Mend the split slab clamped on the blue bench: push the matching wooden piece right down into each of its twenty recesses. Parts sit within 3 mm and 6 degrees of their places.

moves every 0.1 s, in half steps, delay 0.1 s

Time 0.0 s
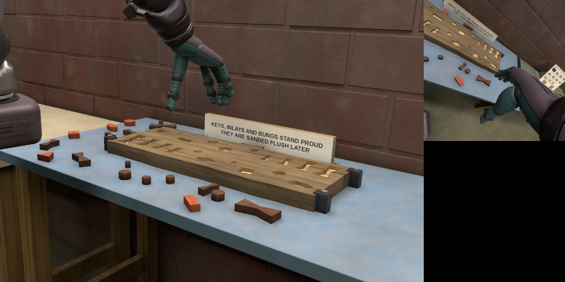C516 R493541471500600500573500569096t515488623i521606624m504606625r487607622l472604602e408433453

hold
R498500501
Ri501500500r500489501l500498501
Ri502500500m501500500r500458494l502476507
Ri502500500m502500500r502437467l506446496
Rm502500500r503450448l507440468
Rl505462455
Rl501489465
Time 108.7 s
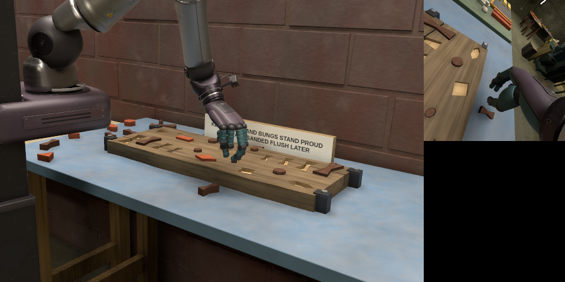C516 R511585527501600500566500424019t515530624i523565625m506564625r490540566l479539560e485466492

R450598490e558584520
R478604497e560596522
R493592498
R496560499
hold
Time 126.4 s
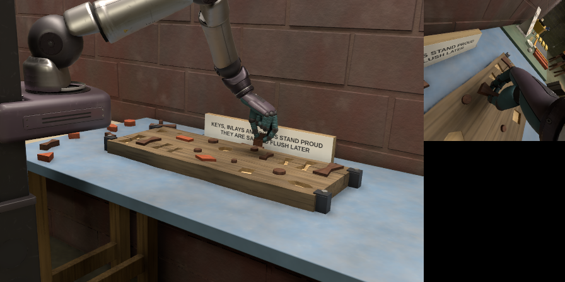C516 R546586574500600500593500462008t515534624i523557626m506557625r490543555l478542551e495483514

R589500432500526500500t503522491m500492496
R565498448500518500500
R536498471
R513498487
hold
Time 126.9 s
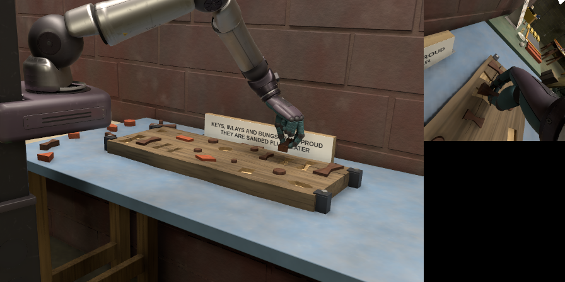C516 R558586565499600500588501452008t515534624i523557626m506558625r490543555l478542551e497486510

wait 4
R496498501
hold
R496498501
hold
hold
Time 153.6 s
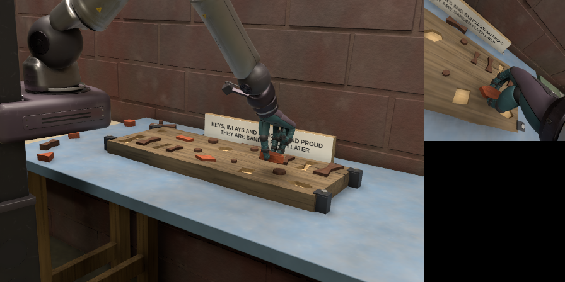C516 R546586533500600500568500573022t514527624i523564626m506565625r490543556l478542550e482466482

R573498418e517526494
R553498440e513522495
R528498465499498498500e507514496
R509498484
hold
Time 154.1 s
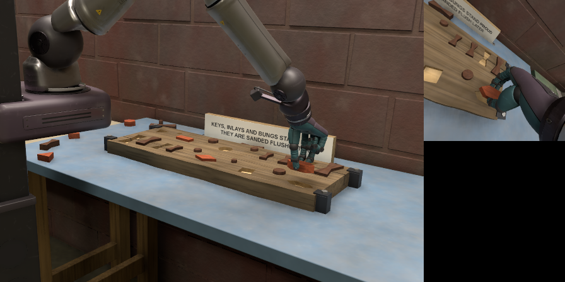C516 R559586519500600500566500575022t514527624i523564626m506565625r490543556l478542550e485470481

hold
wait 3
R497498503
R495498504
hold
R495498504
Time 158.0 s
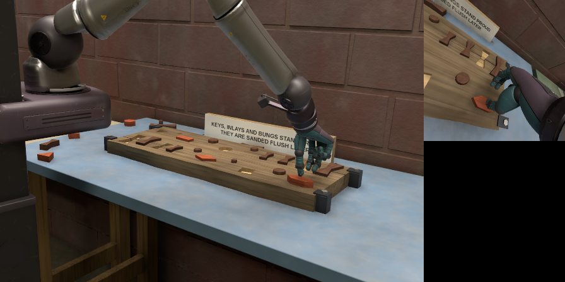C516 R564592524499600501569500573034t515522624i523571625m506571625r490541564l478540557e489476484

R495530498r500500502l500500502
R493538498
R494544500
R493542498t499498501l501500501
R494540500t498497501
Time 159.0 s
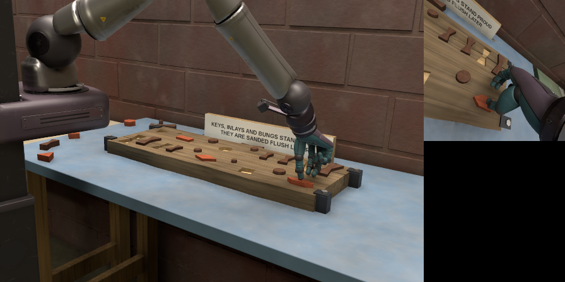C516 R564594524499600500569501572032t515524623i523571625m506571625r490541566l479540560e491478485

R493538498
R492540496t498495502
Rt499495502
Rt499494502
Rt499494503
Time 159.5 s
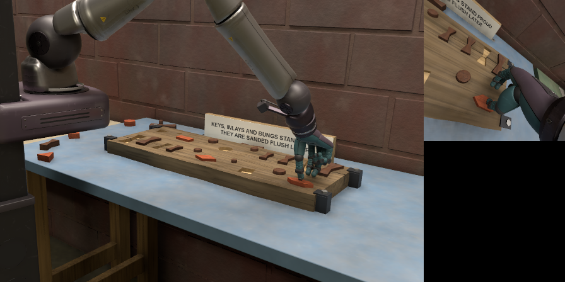C516 R563594524499600499569501572032t515524624i523571625m506571625r490541566l479540560e491478485

hold
Rt498493502
hold
hold
R493516498t500503500m500499500
R493492498t501513497i500495499m500495499r500500498l500500498
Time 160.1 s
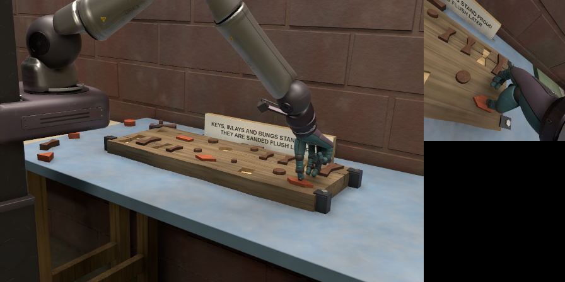C516 R563594524499600499569501572033t515523625i523571625m506571625r490541566l479540560e491478485

R496464499t502524493i499490498m500490497r500500497e484472497
R496440508t503528490i499487497m499488496r500500497l500500497e479456507
R476434536501496497500t499490502i501503501m500503501r500500502l500500501e475446521
R452448571502490499500m500507503r500500502e477450527
R433470601500488500500r500500502e481460532
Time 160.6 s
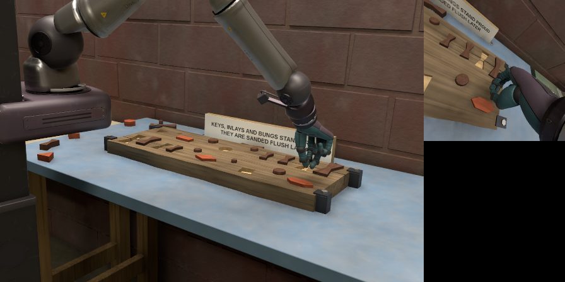C516 R562586526500600500568500573010t516539621i523564624m506564623r490540564l479540558e487470487

R424484612500486500500r500500501e487470536
R420494618500486500500l500499501e492478539
R420496618500486500500
R421498620500486500500
R421498620500486500500
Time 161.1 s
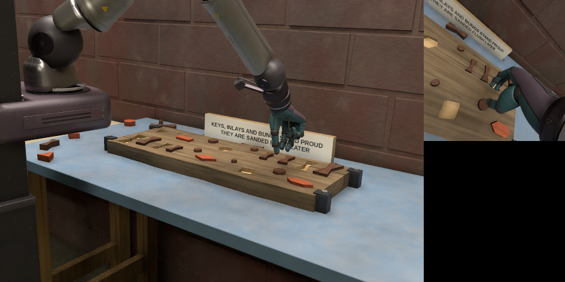C516 R547584550499600500561500580028t515525624i524569625m506568625r490540566l478539560e484465495

R421498620500484500500
R418500619500484500500
R420498618500486500500
R420498618502486499500
R420498618502486499500
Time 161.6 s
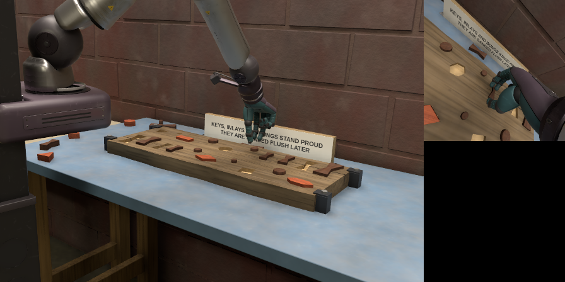C516 R531584574499600500552500585028t515525624i524569625m506568625r490540566l478539560e484463508

R420498618500486500500
R421498620500486500500
R421498620500484500500
R422498618499486498500
R422498618500486500500
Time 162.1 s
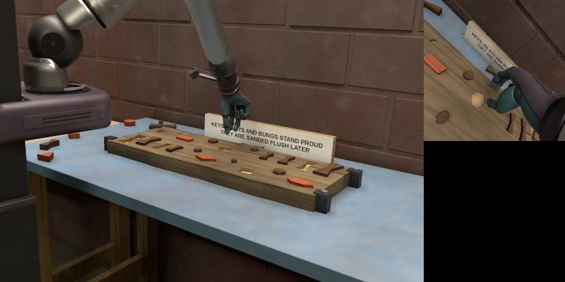C516 R515583599499600500543500590028t515525624i524569625m506568625r490540566l478539560e480462526

R420498618500486500500
R420498618502484499500
R420498618502484499500
R422498618502486499500
R422498618500486500500e422512611
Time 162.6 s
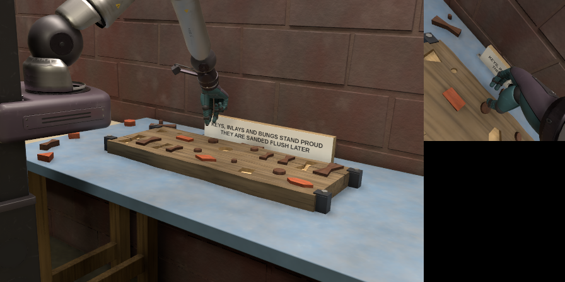C516 R499583624499600500533500594028t515525624i524569625m506568625r490540566l478539560e471463547

R422496618500486500500e411516611
R422496618500486500500
R422496618502486499500
R422496618502486499500
R422496618501486497500
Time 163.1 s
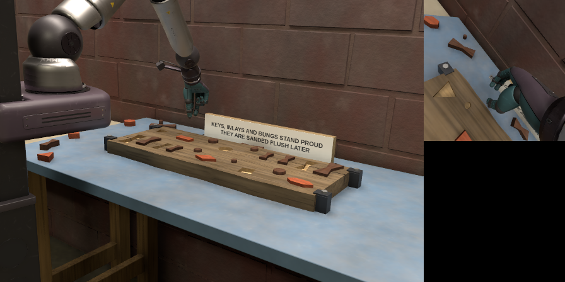C516 R483583649499600500523500597028t515525624i524569625m506568625r490540566l478539560e452467568

R422498618500486500500
R422498618500486500500
R422498618502486499500
R423498615502486499500e426578561
R424508611502486499500
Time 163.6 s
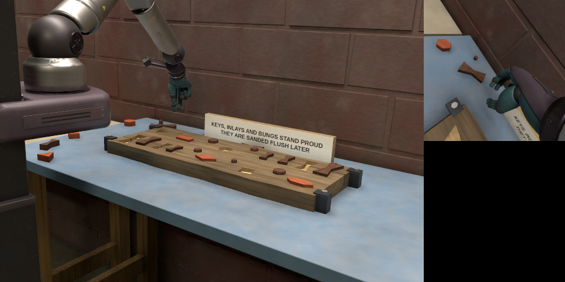C516 R467583674499600500513500599028t515525624i524569625m506568625r490540566l478539560e435479583

R431526602502486499500
R450564570
R474598536
R492610509
R500598500
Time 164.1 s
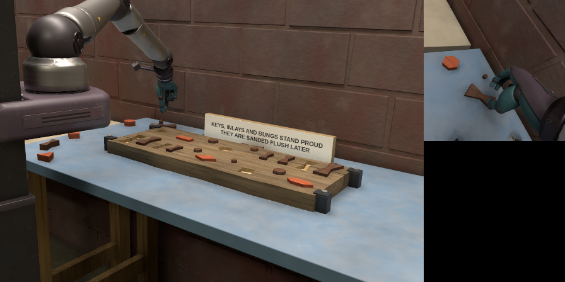C516 R456594690500600500506500600028t515525624i524569625m506569625r490540566l478539560e430500591

R501564497
hold
hold
R499498498500500500500
R501498496
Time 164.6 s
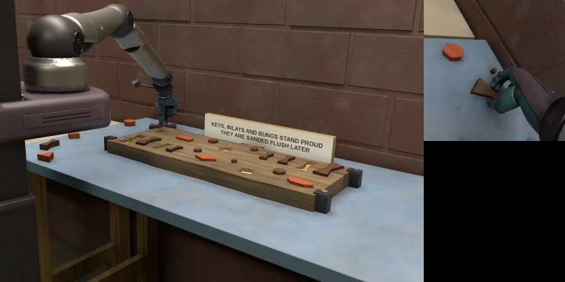C516 R456605690500600501506499600028t515525624i524569625m506569625r490540566l478539560e432506591

hold
hold
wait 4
R502498493
hold
hold
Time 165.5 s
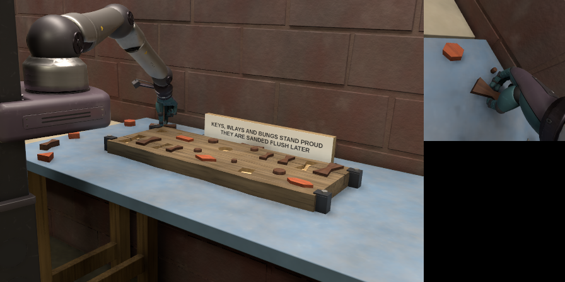C516 R456605690500600500506500600028t515525624i524569625m506569625r490540566l478539560e432506591

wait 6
R500500500
R500504500
hold
hold
hold
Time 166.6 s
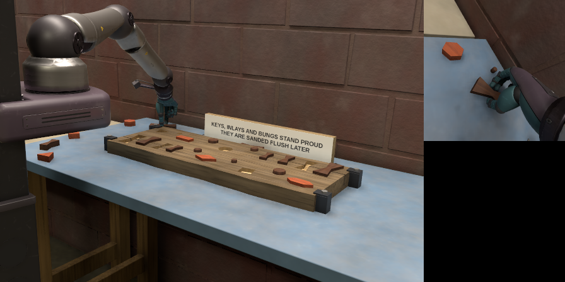C516 R456606690500600500506500600028t515525624i524569625m506569625r490540566l478539560e432507592

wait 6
Rt500505500i500496500m500495500
hold
Rt500505500i500496500m500495500
Rt500504500i500496500m500495500
Rt500504500i500496500m500495500
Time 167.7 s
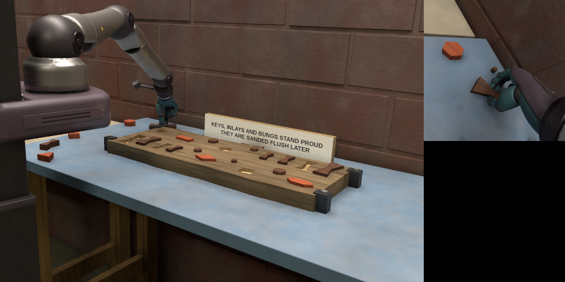C516 R456606690500600500506500600018t515530624i524564625m506563625r490540566l478539560e432507592

Rt500499500i500495500m500500499
Rt501506498i499498499m500497498
Rt502518494i498494497m500492496r500500498l501501498
Rt503529489i498489496m499487495r500500497
Rt503530487i498486495m499486494l501501497
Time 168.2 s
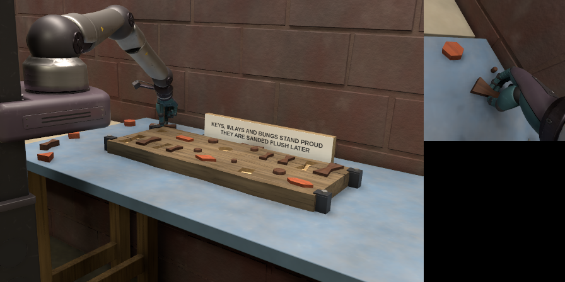C516 R456606690500600500506500600014t515532624i523562625m506561625r490541565l479539559e432507592

R501482496t503529488r500500497
R501456496t503528488m499485494r500500497l500500498
R497422486r500500497l500500498
R493396467r500500497l500500498
R488398447499492498500e494382470
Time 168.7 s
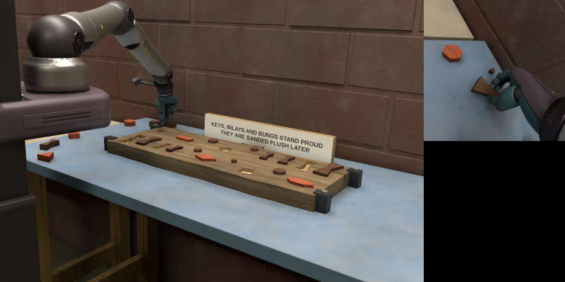C516 R456599689500600500506500600013t515533624i523562625m505561625r490540560l479540555e431497590

R486420435499480498500m500486493r500501497l500501498e515394463
R485450425498466501500
R482472417498458501500
R480484403499452503500r499501498l500501498
R475490390500450500500
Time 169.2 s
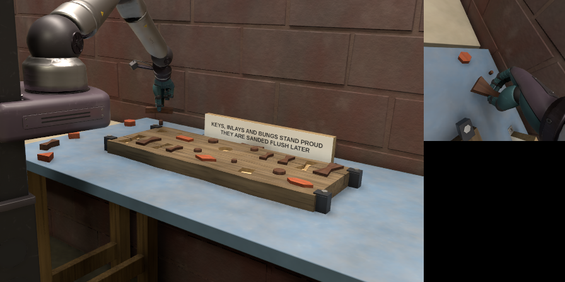C516 R453586676500600500488500599013t515533624i523562625m506561625r490541557l478541553e440478581

R472494381500448500500
R470494375500448500500
R469496373501450502500
R471498372499450503500e559466438
R473498372499450503500e550470441
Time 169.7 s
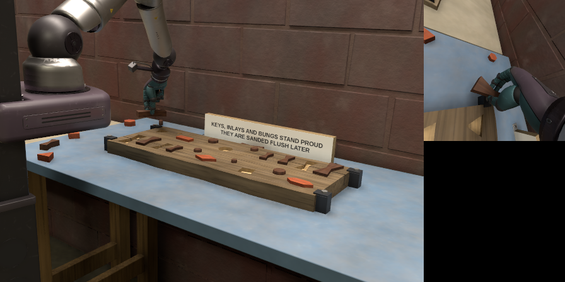C516 R448585652501600500454500589013t515533624i523562625m506561625r490542556l478542551e456468566

R473498372498448501500e540472444
R473498372498450501500e536474445
R473500370498450501500e531476449
R474500380499454503500t502528488r500501500e525480456
R477500396499460503500
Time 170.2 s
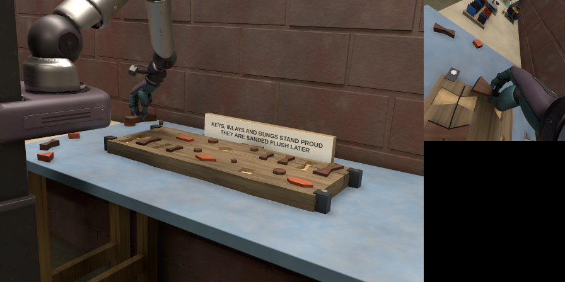C516 R442585626501600500426501567013t515533624i523562625m506561625r490542556l478542551e464463555

R484500423501470502500
R491500455
R497498480500492500500
hold
hold
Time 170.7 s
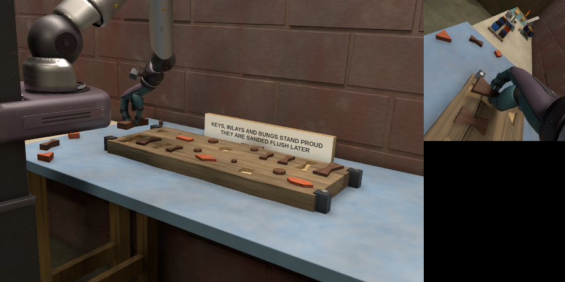C516 R439585614500600500416500554013t515533624i523562625m506561625r490543556l478542551e465461551

R499498498498500501500
hold
hold
hold
hold
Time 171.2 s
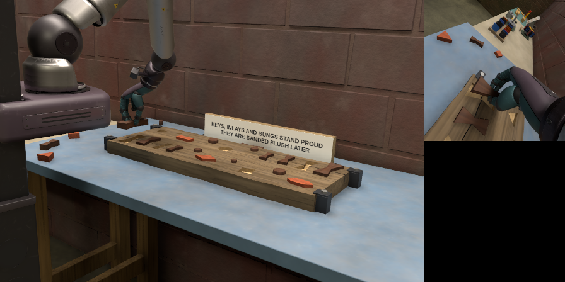C516 R439585614500600499416500554013t515533624i523562625m506561625r490543556l478542551e465461552

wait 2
R501526496504498501500
R501550496507494502500
R500562494508494504500
R499556496505496502500t501528488
R499548496
R499542498
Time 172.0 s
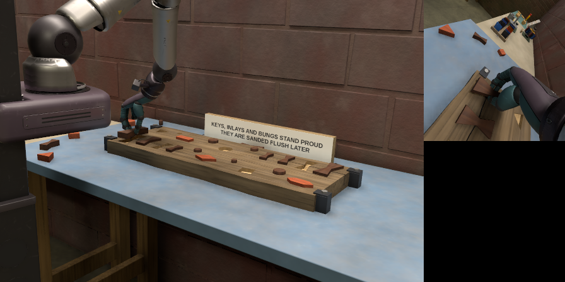C516 R439594614498600503414497551013t514533624i523562625m506561625r490543556l478542551e472470554

R499530498
Rt504528488
hold
hold
R501510496t503521492i499489497m500489495
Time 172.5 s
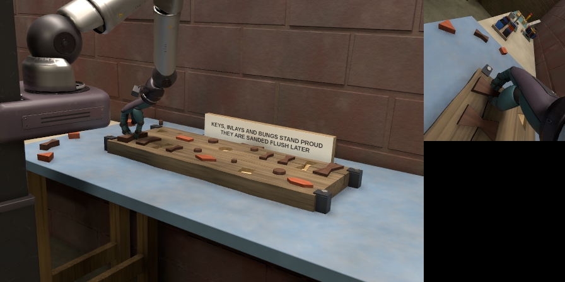C516 R439596614499600503414497551013t515534623i523562625m506561625r490543556l478542551e473472554

R501500496t501507498i500496499m500496499
R501496496t500499500i500501500m500501500
R501492496t499497500i500503500m499503500
R501478496t499496500i499504500m499504500e488482496
R499466496
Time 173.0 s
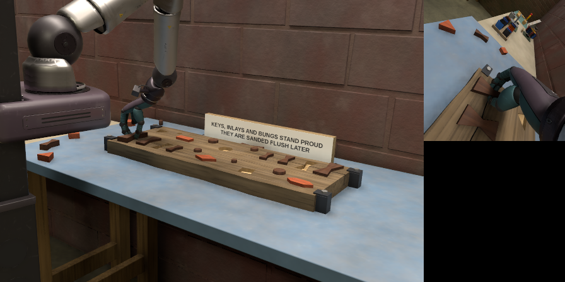C516 R439596614499600503414497551018t515531624i524565625m506564626r490543556l478542551e473471554

R492464501i500501500
R484472508499500498500t500498500i500499500r500500503l501498502
R475488513497500499500i501499500m501500500r500499504l501497503
R470498517495500498500t501498501r500498507l500498505
R477512512t501499501i500501500l500499504
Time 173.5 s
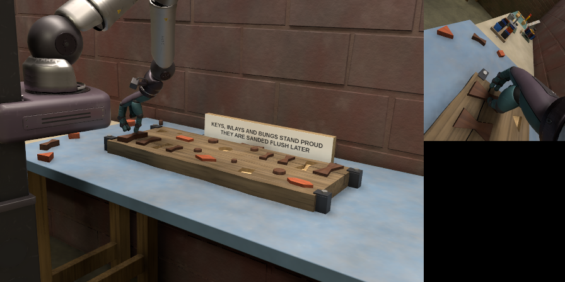C516 R437591615499600502414498551023t514528624i524566625m506566626r490542559l479539554e468467555

R487520505497500497500r500500503
R497526497r500500502l501500502
R501528496r500500502
R500536494l501500502
R499538496
